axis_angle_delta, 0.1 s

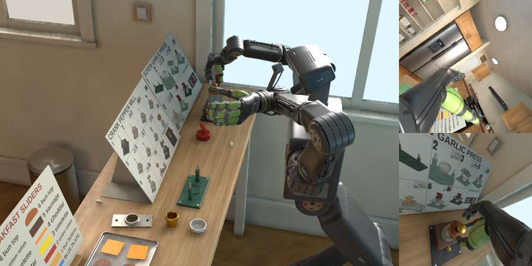R 410 -503 176, 1 0 -100, 69 -72 1, 50, tips 15 14 124, 24 79 125, 7 80 126, -10 40 66, -21 39 59. L 320 251 536, 98 12 17, 13 -99 -9, 96, tips 15 12 123, 21 -106 124, 4 -106 125, -13 -107 122, -28 -104 102. Base. Camera 156 1522 1291, 13 -82 -56, -99 -16 1

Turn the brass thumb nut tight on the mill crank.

right position: -1.3 -0.8 2.6; rotation: 0.78 -0.62 0.00 2.5; thumb: 0.0 -0.1 0.0; index: 0.0 0.1 0.0; middle: 0.0 0.0 0.0; ring: 0.0 0.0 0.0; little: 0.0 0.0 0.0
left position: 0.1 0.0 0.0; rotation: 0.40 0.92 -0.05 0.1
base: 0.0 0.0 0.0
